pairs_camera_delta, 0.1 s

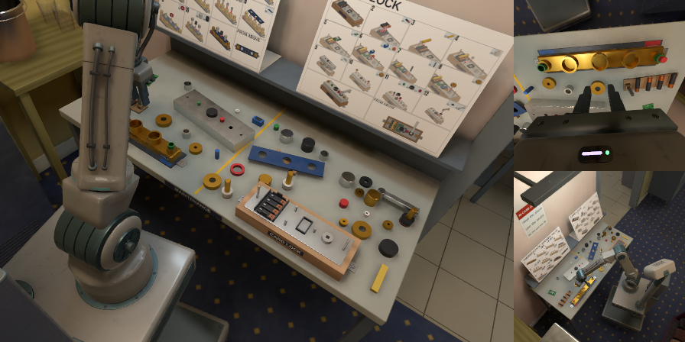R -326 -204 961, -5 59 80, -83 -47 30, 31. Base. Camera 745, 11 -66 -75

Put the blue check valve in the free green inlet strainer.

position x=+62 y=+23 z=-11 rotation rx=-1.7 ry=-0.9 rz=+0.5
